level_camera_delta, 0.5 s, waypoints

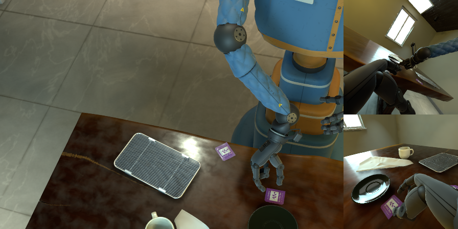R 176 1456 736, 21 77 -60, -97 9 -22, 23, tips 17 19 123, 26 73 125, 6 44 75, -13 40 67. L 379 1438 981, -96 27 8, 13 19 97, 96, tips 17 13 122, 29 -106 123, 6 -107 125, -18 -107 121. Camera 2271, -7 82 57, 100 9 0

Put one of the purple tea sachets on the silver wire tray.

R510514488500501500499t500500500i500500500m500500501r500500500 L500499501500500500500
